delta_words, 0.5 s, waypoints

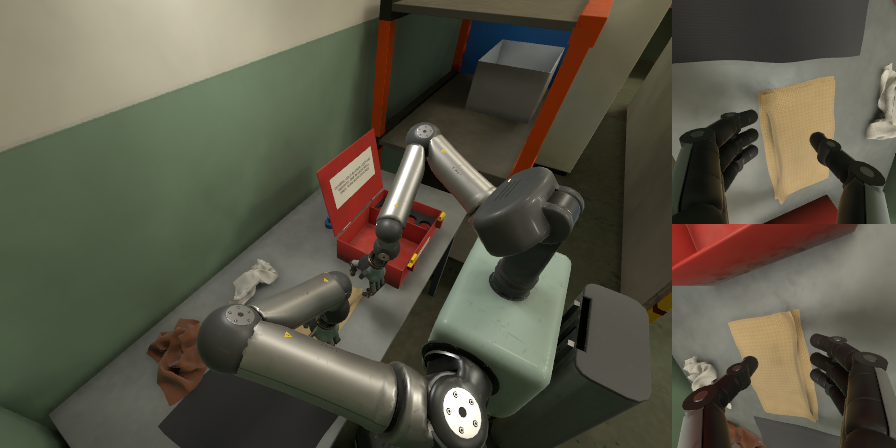R 81 889 655, -26 95 19, 69 32 -65, 60, tips 0 -39 145, 23 38 147, 0 38 146, -23 38 146. L -70 889 459, -26 95 19, -68 -32 66, 59, tips 0 39 145, 23 -38 146, 0 -37 146, -23 -38 146. Base. Camera 1016, -1 69 73, 100 1 0

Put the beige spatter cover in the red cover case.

R left 21 up 27 away 18 tipnear 7 cw 6 tipright 5 open 1t500500500i500500500m500500500r500500500 L left 21 up 27 away 20 tipnear 7 cw 6 tipright 5 open 1t500501500i500500500m500500500r500500500 B500500500
